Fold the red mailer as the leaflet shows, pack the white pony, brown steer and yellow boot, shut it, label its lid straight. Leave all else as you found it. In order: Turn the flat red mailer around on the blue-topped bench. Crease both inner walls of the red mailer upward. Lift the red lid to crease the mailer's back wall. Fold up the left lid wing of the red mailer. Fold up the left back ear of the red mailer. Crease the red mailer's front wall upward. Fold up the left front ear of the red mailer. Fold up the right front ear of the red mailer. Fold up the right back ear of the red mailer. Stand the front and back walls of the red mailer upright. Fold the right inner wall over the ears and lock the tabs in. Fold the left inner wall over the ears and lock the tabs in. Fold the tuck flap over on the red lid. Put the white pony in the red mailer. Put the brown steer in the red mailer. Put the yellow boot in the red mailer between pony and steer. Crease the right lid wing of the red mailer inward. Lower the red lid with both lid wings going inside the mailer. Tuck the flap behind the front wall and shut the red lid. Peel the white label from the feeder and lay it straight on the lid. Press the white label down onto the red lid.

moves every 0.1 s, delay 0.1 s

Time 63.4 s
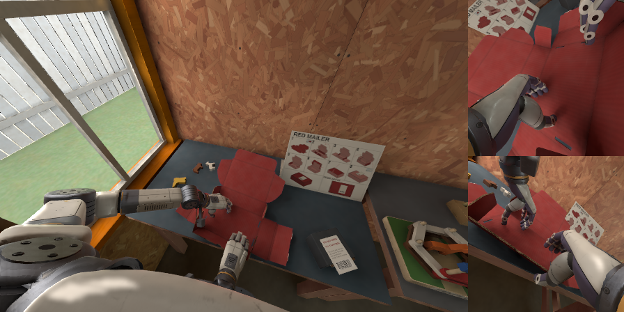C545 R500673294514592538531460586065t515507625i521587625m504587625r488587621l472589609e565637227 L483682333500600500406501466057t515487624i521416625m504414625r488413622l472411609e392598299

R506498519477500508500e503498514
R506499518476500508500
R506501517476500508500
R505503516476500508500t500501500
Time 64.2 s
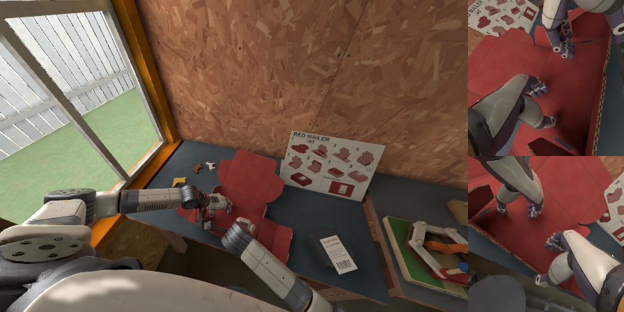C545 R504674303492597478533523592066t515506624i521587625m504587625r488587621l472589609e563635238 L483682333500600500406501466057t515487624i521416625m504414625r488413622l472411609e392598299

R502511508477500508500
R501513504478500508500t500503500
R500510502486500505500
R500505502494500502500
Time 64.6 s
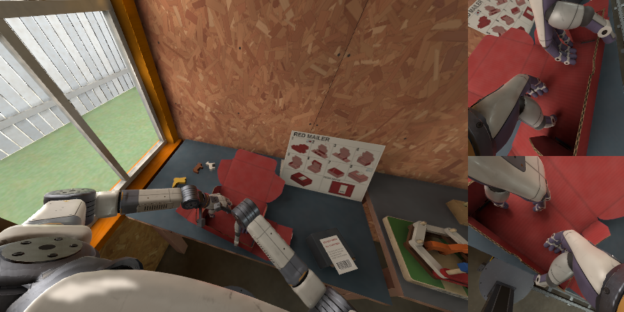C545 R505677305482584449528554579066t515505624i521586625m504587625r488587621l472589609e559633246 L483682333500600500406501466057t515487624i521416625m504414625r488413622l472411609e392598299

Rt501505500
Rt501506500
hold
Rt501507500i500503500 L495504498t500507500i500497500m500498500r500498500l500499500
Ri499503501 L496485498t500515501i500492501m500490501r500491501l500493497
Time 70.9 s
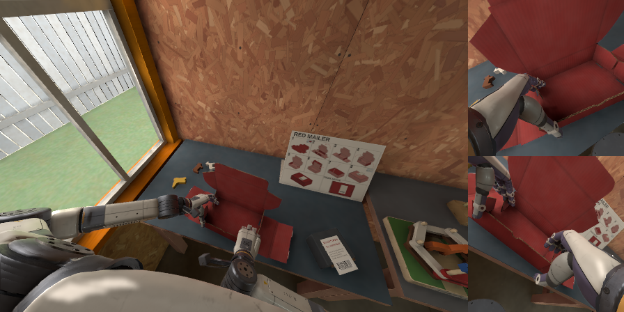C546 R508663293503599512529487595064t515507624i521587625m504587625r488587621l472589609e578634229 L473672328533593484456499410096t516513623i521395625m505392624r486392621l472397603e378593282

R556499482499469499500e595445483 Lt498497501r512505500
R556500485498468500500e588432483 Lm489505501
R555502489497468500500e577423483
R554509497497468500500e560424487 Lm489505501r513505501
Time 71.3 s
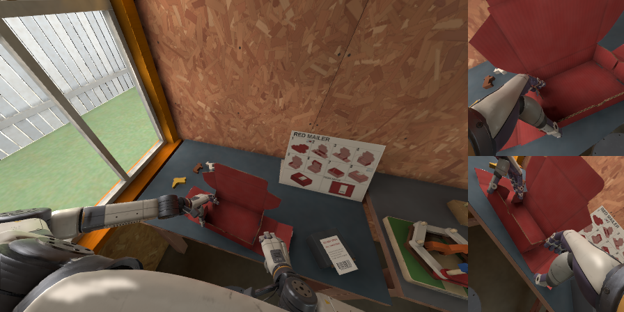C546 R530662284499599516485484598064t515507624i521587625m504587625r488587621l472589609e613614222 L473672328533593484457499410096t515512623i521395625m505393625r486393621l472397603e378593282

R554513506498469499500e544431494 Lm489506501
R549514511498473500500
R542512512498477500500 Lm488506500r514505500
R536511511499479501500 Lt498497501m488506500
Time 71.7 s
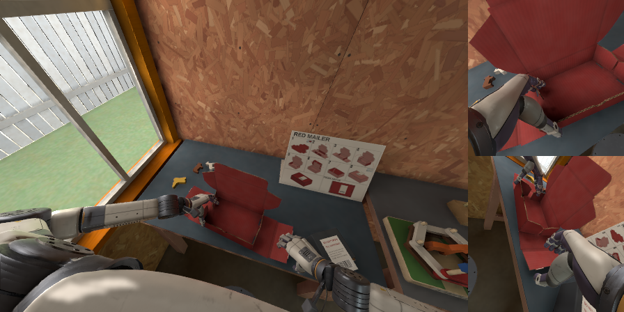C546 R551665284494599511446487583064t515507624i521587625m504587625r488587621l472589609e632587219 L473671328533593484457500410096t515512623i521395625m505393626r486393622l472397603e378593282

R532512510499481500500
R528514509499484500500
R525515508499486500500 Lm488506500r515504500
R519520506500490500500
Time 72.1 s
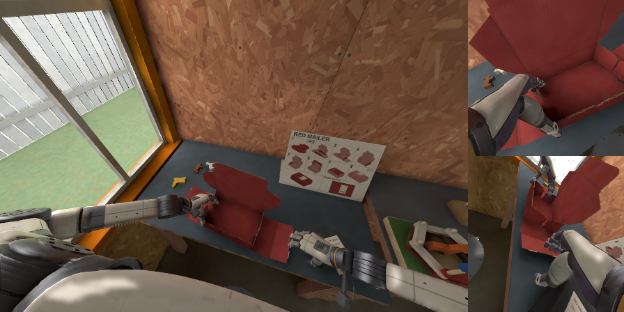C546 R564670287491599508427488567064t515507624i521587625m504587625r488587621l472589609e636574228 L473671328533593484457500410096t515513623i521395625m505393625r486393622l472396603e378593282

R510523504
R502518500
Lm487506501
Lr515504499
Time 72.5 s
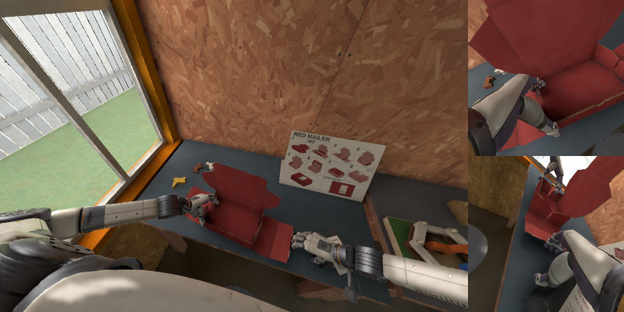C546 R569678288490599507421488560064t515507624i521587625m504587625r488587621l472589609e635572237 L473671328533593484457500410096t515512623i521395625m505394625r486393622l472396603e378593282

Lr516505499
Lm487506500
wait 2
R500500499
Lm486506500r517505500
hold
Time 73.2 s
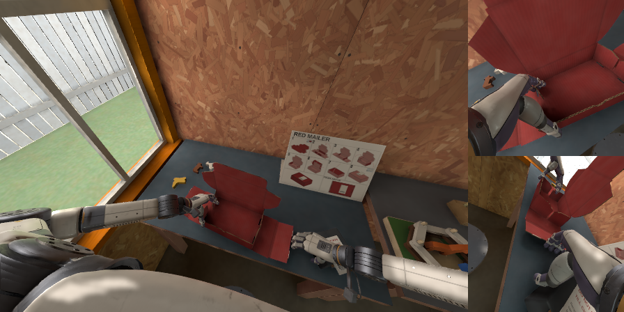C546 R569678288490599508421488560064t515507624i521587625m504587625r488587621l472589609e635572237 L473671328532593484457500410096t515512623i521395625m505393625r486393621l472396603e378592282

Lt499496501m486507500
hold
Lr518505499
hold
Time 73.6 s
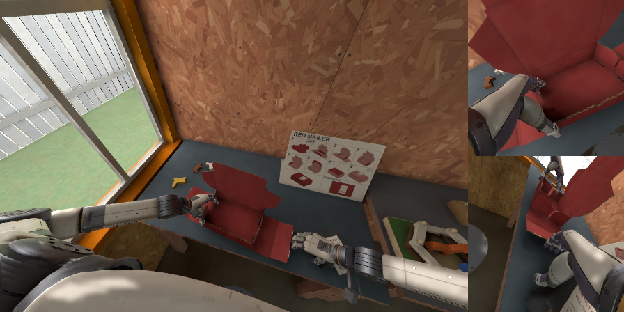C546 R569678288490599508421488560064t515507624i521587625m504587625r488587621l472589609e635572237 L473671328532593484457500410096t514512623i521395625m504394625r486393622l472396603e378593282

hold
Lt500498501
Lr519505499
Lt500497501
Lm486506501
R500503499t500506500i500494500m500495500r500495500l500494500 Lt500496501
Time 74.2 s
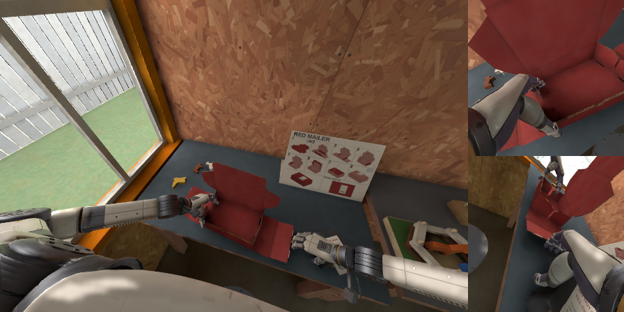C546 R569678288490599508421488560064t515507624i521587625m504587625r488587621l472589609e635572237 L473671328532593484456500410096t515513623i521395625m504394625r486393622l472396603e378592282

R499510498501499501500 L500504499
R496513499501499502500t500506500i500494500m500495500r500495500l500495500 L500503499t500496501
R491509503t500500501i500499500m500499500r500495500l500497500 Lr519504499
R488502505502500503500t500509500i500495500m500498500 Lt500496501
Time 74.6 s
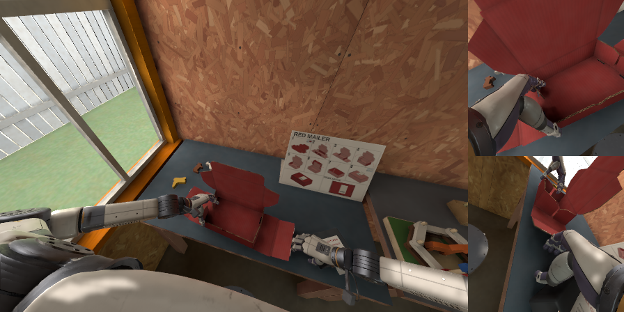C546 R568681288489599508421486560052t515513624i521581625m504581625r488582622l473582609e635575236 L473671328532593484456500410096t515511623i521395625m504393626r486394622l472396603e378592282

R487494506507500509500t501523496i500488499m500495499r500498500
R488490505511500514500t502534491i499482497m500491498
R489488506512499516500t500493500i500503500m500501500
R489488508511497515500 Lm487507500
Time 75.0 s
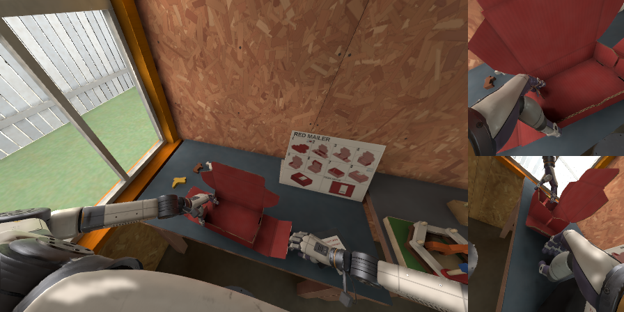C546 R563679290478596516423473558022t516534621i521569624m504574624r488579622l473581609e634579233 L473671328532593484457500410096t515511623i521395625m504393626r486394622l472396603e378592282

R488486514509494514500m500507502 Lt501496501
R487485516507491512500t499492501 Lm487508500
R485484518506490509500m501503501e495496527 Lr519503498
R484485518504491507500 Lt501495501
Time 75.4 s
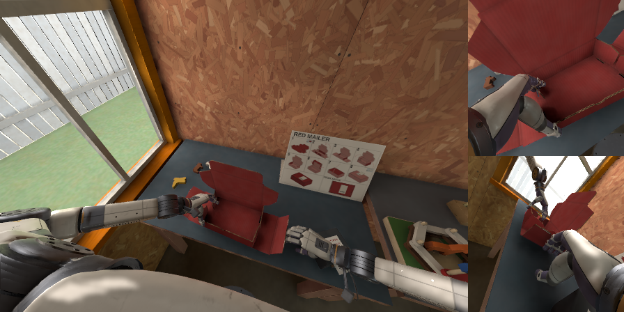C546 R557672295457586527427449546047t515516624i521578625m504579626r488579622l473581609e633581235 L473671328532593484457500410096t515511623i521395625m503393625r486394622l472396603e378592282

R483485519503493505500
R482487517502496504500 Lt501495501m489508500
R479487516502498503500
R476489515501499503500 Lt501498500
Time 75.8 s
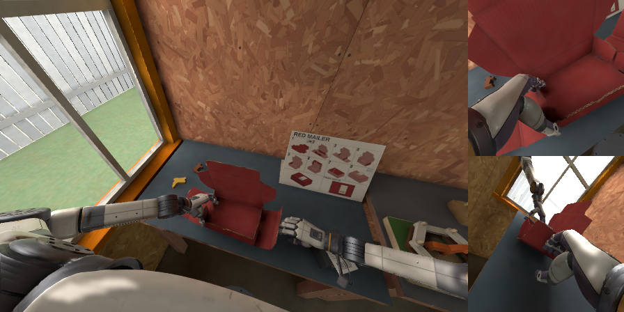C546 R551667302449581527427442537048t515515624i521578625m505578626r488579622l473581609e631580244 L473671328532593484457500410096t516509623i521395625m503393625r487394621l472396603e378592282

R475492514501500502500 Lt500499500
R474494513501500502500m499502499 L500505498m490509501
R474496512 L500506498
R473498513500500499500i500501501m499501500 Lt499498501r519502499
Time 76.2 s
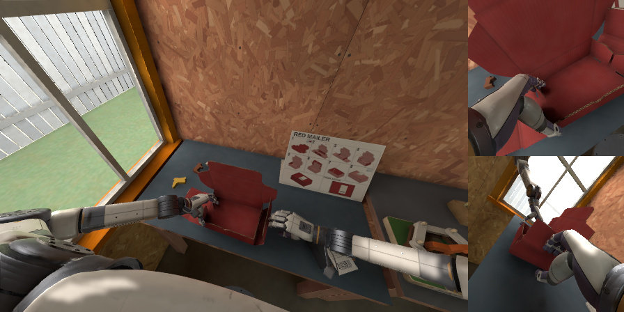C546 R542663307446579528429439536048t515515624i521578625m505579625r488579622l473581609e628583248 L473671328532593485457500410096t517510623i521395625m503393624r487394621l472396603e378593281

R473501513499501497500m500499500
R472504513497500495500m500498500 Lt498498501m490509502
R473507513495500492500i500502500 Lt498497500
R474508513494500488500
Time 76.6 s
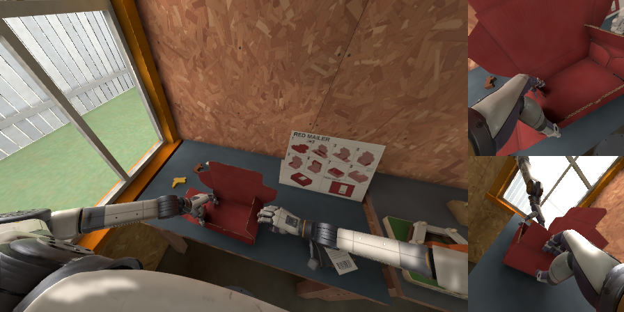C546 R530664312449582526427443537046t515515624i521574625m504579625r488579622l473581609e624587254 L472672328532593485457500410096t515512623i521395625m504391625r487393622l472396603e378593282

R479509510493501485500i500507500 Lm489512502
R485509508492500482500i500507501 Lr518501498
R491511505491500481500i500506501 Lt500497501
R495511504490500481500i500501500 Lm489514501
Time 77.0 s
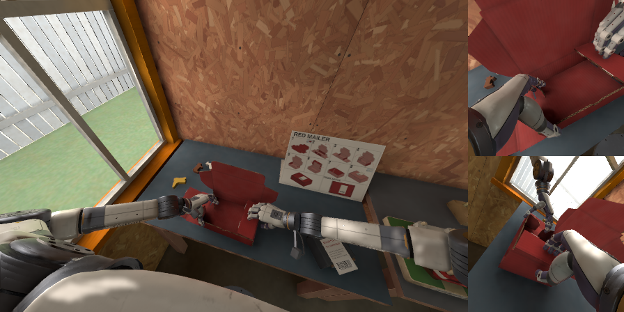C546 R524667315467593517417463541048t515515624i521580626m504577624r488579622l473581609e619585264 L472672328532593485457500410096t515510622i521395625m505390625r487394622l472396603e378593282

R498511502490501481500i500498499
R499509501490500480500m500502501 Lm489514501
R500509500490500480500i500498500m500501502e472474536 Lm489514501
R500507501492500484500e474476530 Lt500496501r518499498
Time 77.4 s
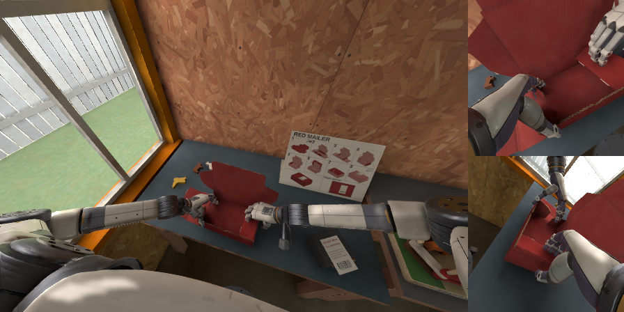C546 R523670315488599506412487545048t515515624i521579625m504579624r488579622l473581609e611576277 L473672328532593485457500410096t515512622i521395625m505392625r487395622l472396603e378593281

R501505501495500491500e483488517
R501502501e494494506 Lm488513502
Re499500501 Lr519498497
Rm500498500
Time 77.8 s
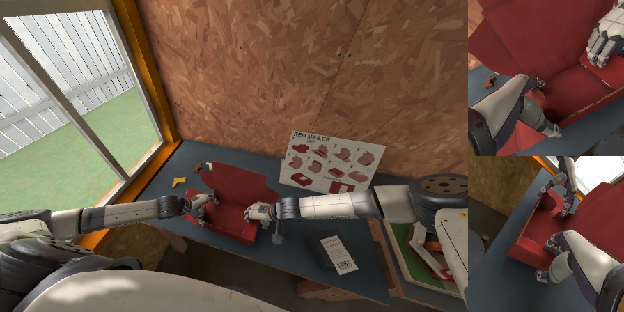C546 R524672315503600499411503545048t515515624i521578625m504580626r488579622l473581609e605570285 L473672328533593485457501410096t516511623i521395625m505393625r487395622l472396603e378593281

Lm488514501
Lt498497500m488515501r519498497
Rm500497499 Lr519497497
Lm487515501r519497496
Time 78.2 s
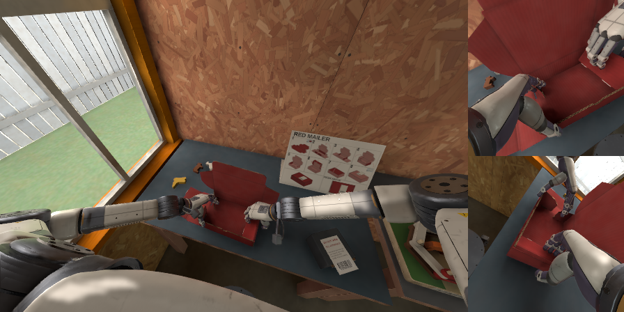C546 R524672315503600499411503545048t515515624i521578625m504579626r488579622l473581609e604570285 L473671328533593485457501410096t516510623i521395625m505393625r487395622l472396603e378593281

Lt498496501
Lr519496496
Lt498496501
Lr519495496
hold
Rm501497499 Lm487514502
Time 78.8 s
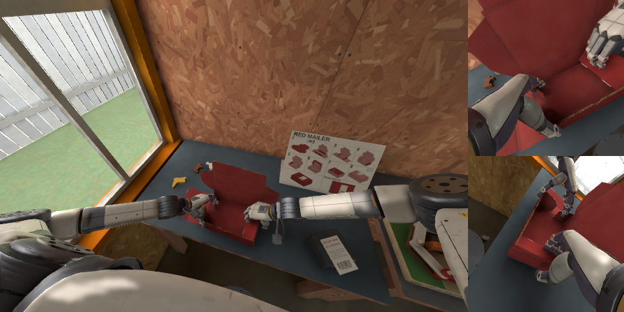C546 R524672315503600499411503545048t515515624i521578625m504579625r488579622l473581609e604570285 L473672328533593485457500410096t516511623i521395625m505393625r487395622l472396603e378593281

R500501500502500499500t500509500i500491500m500499500r500491500l500490500 Lt497496501r519494496
R501502500509498498500t500512500i500488500r500488500l500488500
R502503500515496497500t500511500i500491500m499500500r500488500l500488500 Lm486515502
R503504500518496497500t500510500i500503500r500503500l500488500
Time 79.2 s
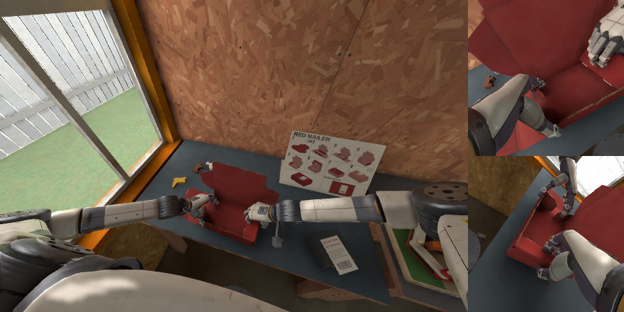C546 R524672315504600506410501544035t515524624i521571626m504578625r488569622l472571609e606573283 L473671328533593485457500410096t515511623i521395625m505393625r487395622l472396603e378593281

R503503501519496497500t500502499i500496499m500498500r500500499l500501500 Lt498497500m486516501r520493496
R502504502519496497500t500503499i500493499
R502504503519496496500t501503499i499489499m500496500r500499500l500504500 Lm486517501
R502504502519496496500i499492499 Lt497497501m486517501r520493495
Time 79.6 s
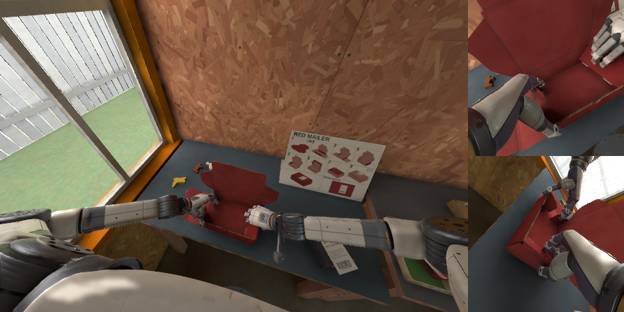C546 R525672316507595531408495538031t515527624i521570626m504576625r488568621l472569609e612587271 L473671328532593485457500410096t516510623i521395625m505392625r487394623l472396603e378593282

R503504501519496496500t501506499 Lt497497501
R503505501519495497500t501508498i500493498m500498499r500499500l500499500 Lm486517501r520492494
R503505502519495497500t501508498i500492498m500498499l500499500e501524471
R503505503519496497500t501508498i500492498m500498500e499524470 Lt497497500m486518501
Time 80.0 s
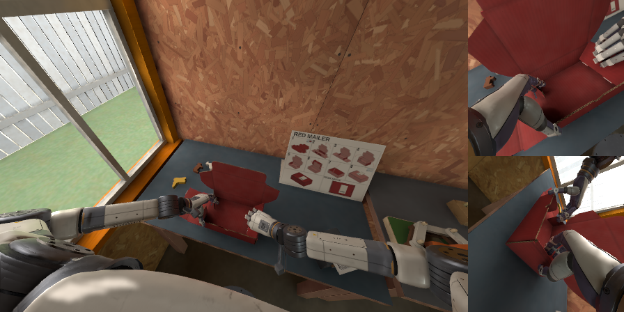C546 R526673317509584554405490530026t515529623i521568625m504573625r488569621l472568609e614597260 L473671328532593485457500410096t516510623i521395625m505392625r487394622l472396603e378593282

R502505502518496497500t502508498i500491498m500498500r500499500l500499500e497523470 Lt497498500r520492494
R502505502516496497500t502509498e497521472
R502504502513497497500t502509498i499491498m500498500r500499500e497516478 Lt497497501
R502503502t502509498i499491498r500499500l500499500
